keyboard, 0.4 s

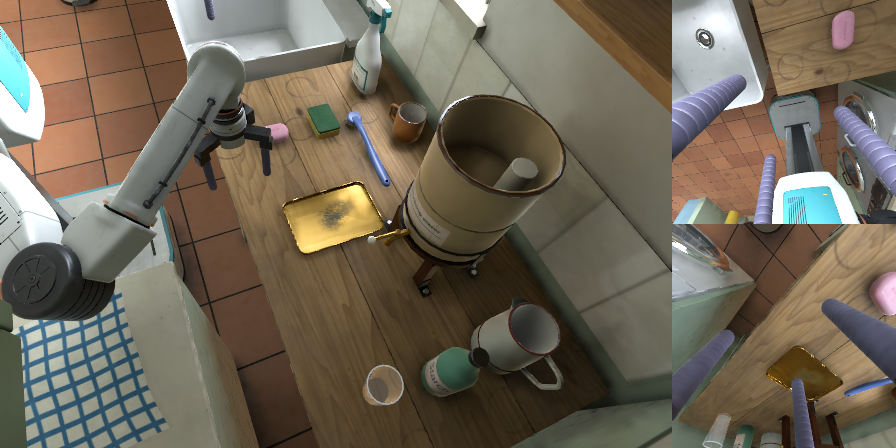R -150 700 523, 0 100 -1, -38 0 93, 116. L -246 556 876, 0 100 0, 39 0 -92, 116. Camera 849, 8 87 49, 100 -9 0

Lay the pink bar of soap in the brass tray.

R> d25 f34 w85
